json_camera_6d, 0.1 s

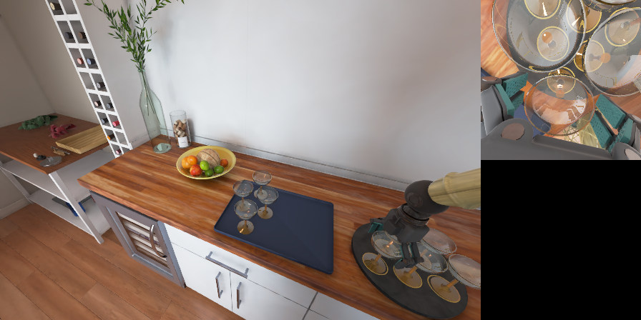R 480 286 613, 0 83 56, 11 56 -82, 112. Base. Camera 695, 0 -83 -56
{"arm": {"position": [0.480, 0.286, 0.613], "rotation": [0.994, -0.064, 0.093, 0.113, 0.560, -0.821], "gripper": 0.112}, "base": [0.000, 0.000, 0.000]}

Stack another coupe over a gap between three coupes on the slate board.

{"arm": {"position": [0.481, 0.281, 0.608], "rotation": [0.994, -0.064, 0.093, 0.113, 0.560, -0.821], "gripper": 0.112}, "base": [0.000, 0.000, 0.000]}
